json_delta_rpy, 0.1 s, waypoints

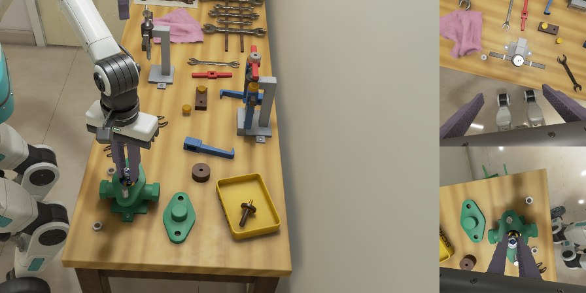R 348 -449 97, 0 0 -100, -77 64 0, 19. L 441 -4 237, 0 0 -100, 0 -100 0, 128. Base. Camera 249 -1085 863, 30 62 -73, 93 -36 7

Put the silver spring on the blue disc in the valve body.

{"right": {"position": {"x": 0.0, "y": -0.1, "z": -9.2}, "rotation": {"roll": 0.2, "pitch": -0.2, "yaw": -0.2}, "grip": 0.10}, "left": {"position": {"x": 0.1, "y": 0.1, "z": 0.0}}, "base": {"forward": 0.2, "left": 0.0, "turn_left": 0.0}}
